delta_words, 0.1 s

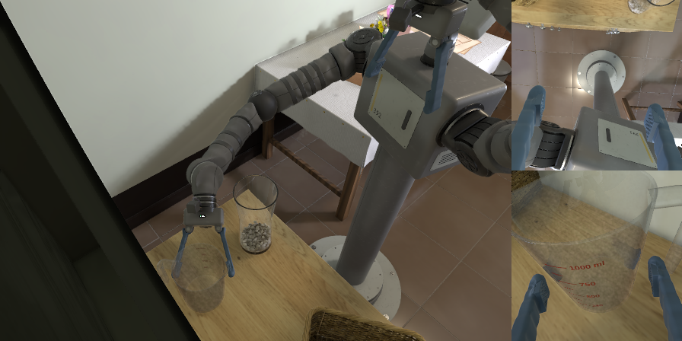R -130 825 415, 2 50 -87, -100 0 -2, 124. L 271 377 562, 0 100 0, -56 0 83, 124. Camera 877, 0 73 68, 100 0 0

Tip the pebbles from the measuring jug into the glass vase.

R left 9 up 29 away 52 tipaway 0 L right 0
